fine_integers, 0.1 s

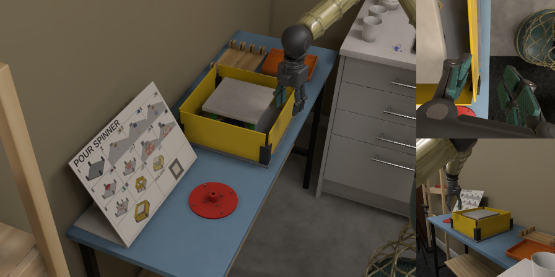R 618 -23 176, 0 0 -100, -95 32 0, 56. Base. Camera 331 1327 1173, 30 -71 -64, -92 -38 -1
61778,-2259,17579,18323,-25502,-51,5561,0,0,0

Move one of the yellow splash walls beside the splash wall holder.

63949,-6201,16950,21092,-23263,-59,4397,-2,0,-1
